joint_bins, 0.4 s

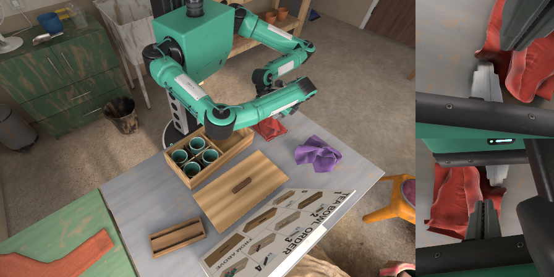R joints 86 11 -90 85 -76 96 69, 520 37 60, -34 -3 -94, -10 100 1, 2. L joints 68 29 -84 126 50 -98 89, 477 56 15, 38 -1 -93, -3 -100 0, 0. Torso joints 499. Base. Camera 772 -667 800, -43 42 -80, 73 69 -3

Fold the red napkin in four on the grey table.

132 129 128 129 125 130 120 0 128 128 128 128 128 128 128 0 128 128 128 128
